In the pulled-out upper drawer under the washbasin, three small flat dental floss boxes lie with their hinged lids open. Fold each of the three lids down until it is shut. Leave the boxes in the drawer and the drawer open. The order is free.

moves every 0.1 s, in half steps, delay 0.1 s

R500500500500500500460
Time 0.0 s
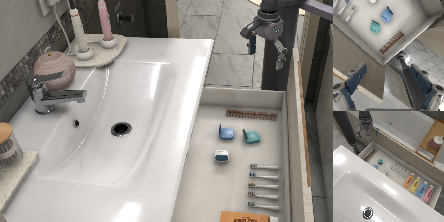C540 R561668502500600499447500585106

R493508492500498500460
R486522481500498500460
R473538464502496498460
R460552450504492499460
R453560443502490498460
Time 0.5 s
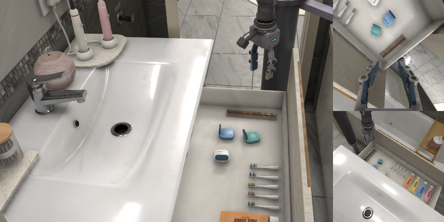C540 R556674496500600500445500583050

R454564439502490498460
R452564439502490500481
R452564439502492500500
R452564439502492498500
R453562441502490498500
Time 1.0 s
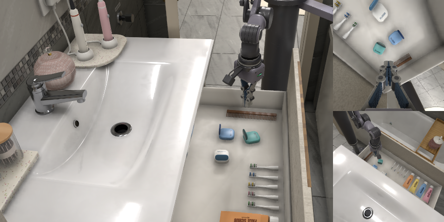C540 R543692480501600503438498578000

R461552451502492500500
R471538463502494500500
R482522478
hold
hold
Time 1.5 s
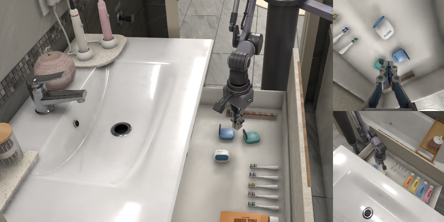C540 R535703470502600505433497574000

hold
hold
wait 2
R508522502
R518540504
R527532506
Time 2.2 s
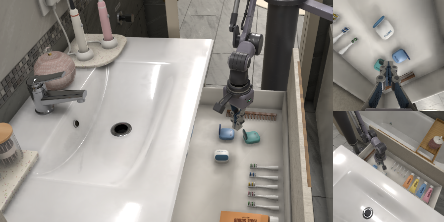C540 R536704470501600505433497575000

R536516506
R541508507
R540508506
R526516504
R514522501
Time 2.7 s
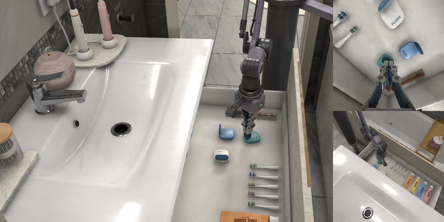C540 R545710471501600505433497575000

R504520501
R500518500
R498518500
R498520500
R498520500
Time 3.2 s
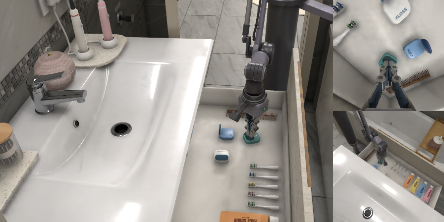C540 R547714472502600505433497574000

hold
hold
hold
R496502501
R494482501502500500500
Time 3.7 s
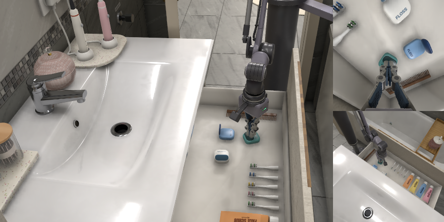C540 R547714472501600505433497575000

R481454504507500506500
R463438509514500511500
R439456518525500518500
R419482524534498524500
R413496524537498526500
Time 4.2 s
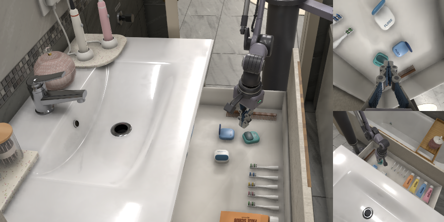C540 R539704474494599516434484573000

R417500523535500526500
R435502519526500522500
R456502513517498514500
R478502506509498508500
R493500503503500503500
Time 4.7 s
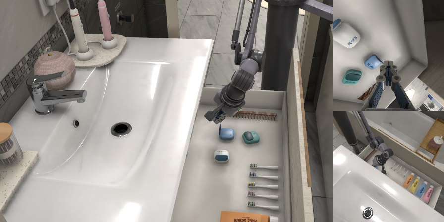C540 R520704479475588541439453564000

hold
hold
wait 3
R500516498
R504528499
R517524497
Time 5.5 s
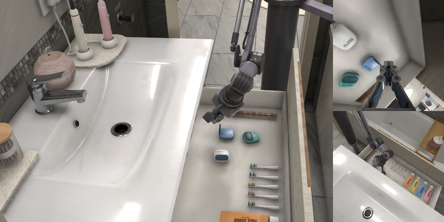C540 R519705480474587542440451564000

R530516494
R537512491
R536510493
R526516495
R513518497
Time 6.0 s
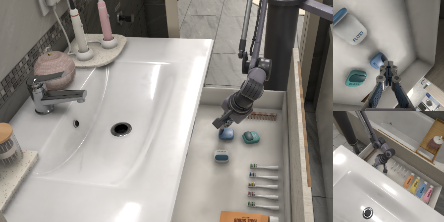C540 R527709478474587542440451564000

R504520499
R500520500
R498520500
R498524502
R498522502
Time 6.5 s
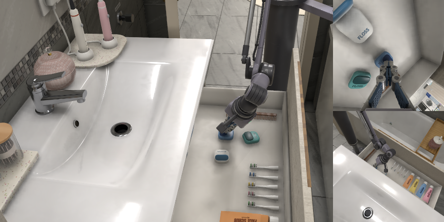C540 R529713478474587543440451563000

hold
hold
R498498498
R500474490497500497500
R499450465491500496500
R497438440484498497500
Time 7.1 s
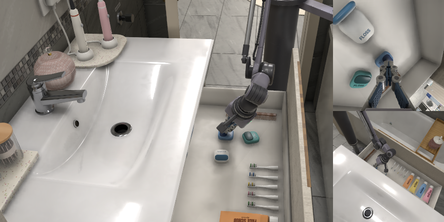C540 R529712477474587542440452564000

R487458415475498493500
R476486403467500491500
R467502399463500490500
R468506401463498490500
R472506420471498492500
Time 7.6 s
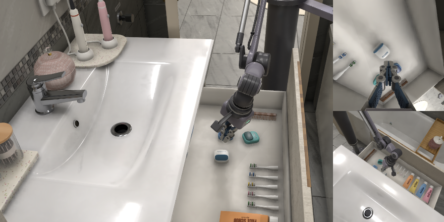C540 R524703454480596520437472573000

R479504444479498493500
R490502471488500497500
hold
R500500498
hold
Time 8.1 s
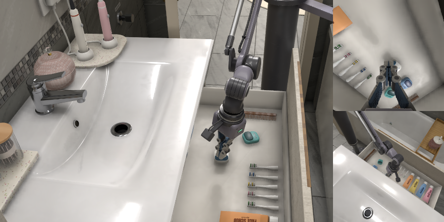C540 R520704442485599504436487576000

hold
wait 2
R499516506
R499528514
R500524527
R503514535
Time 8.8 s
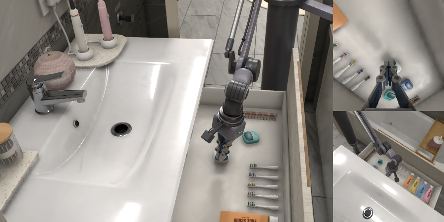C540 R520708444485599504436487576000

R504510540
R504510538
R502518527
R501520513
R501520504
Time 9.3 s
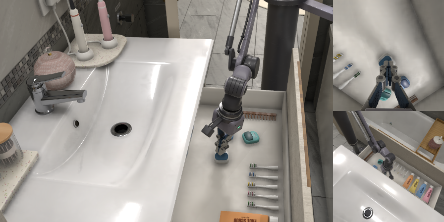C540 R520711453484599504436487576000

R500518500
R500518500
R500522500
hold
R500518498
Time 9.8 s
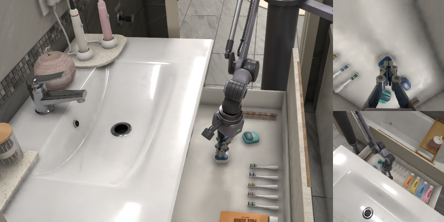C540 R521714453485599504436487576000

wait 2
R500500500
R503478503
R511448515
R518428529498500500540
R524430548498500500540
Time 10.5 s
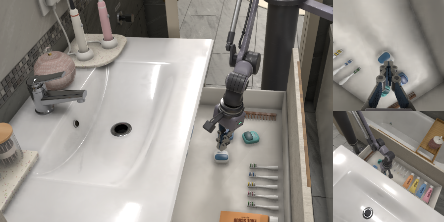C540 R522706455485599504436487576000

R527440563500500500540
R530448572502500500540
R528454569502500500540
R521464554500500500540
R513476535500500500528
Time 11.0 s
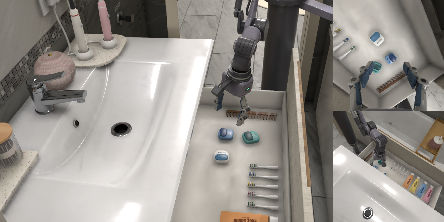C540 R530691472484599503436487576091

R506488518
hold
R500500500
hold
R500500500
